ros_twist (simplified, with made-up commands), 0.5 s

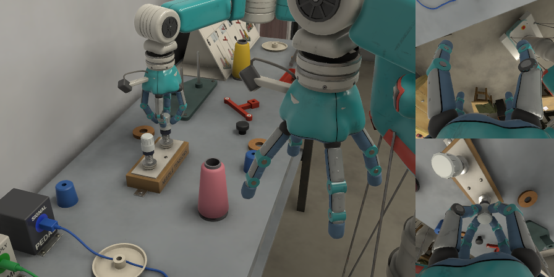R 595 -192 106, 0 0 -100, -25 -97 0, 20, tips 0 -16 122, 17 0 122, 0 17 123, -17 0 123. L 445 304 284, 0 0 -100, 0 -100 0, 126, tips 0 73 123, 73 0 123, 0 -73 123, -73 0 123. Base. Camera 612 698 599, -11 -84 -52, -99 13 -1

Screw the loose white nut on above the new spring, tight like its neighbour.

right_twist: {linear: {x: 0.001, y: 0.000, z: -0.001}, angular: {x: 0.00, y: 0.00, z: -0.65}}
right_gripper: {position: 0.005}
right_thumb: {thumb_x: 0.000, thumb_y: 0.000, thumb_z: 0.000}
right_index: {index_x: 0.000, index_y: 0.000, index_z: 0.000}
right_middle: {middle_x: 0.000, middle_y: 0.000, middle_z: 0.000}
right_ring: {ring_x: 0.000, ring_y: 0.000, ring_z: 0.000}
left_twist: {linear: {x: 0.000, y: 0.000, z: 0.000}, angular: {x: 0.00, y: 0.00, z: 0.00}}
left_gripper: {position: 0.126}
left_thumb: {thumb_x: 0.000, thumb_y: 0.000, thumb_z: 0.000}
left_index: {index_x: 0.000, index_y: 0.000, index_z: 0.000}
left_middle: {middle_x: 0.000, middle_y: 0.000, middle_z: 0.000}
left_ring: {ring_x: 0.000, ring_y: 0.000, ring_z: 0.000}
cmd_vel: {linear: {x: 0.000, y: 0.000}, angular: {z: 0.000}}
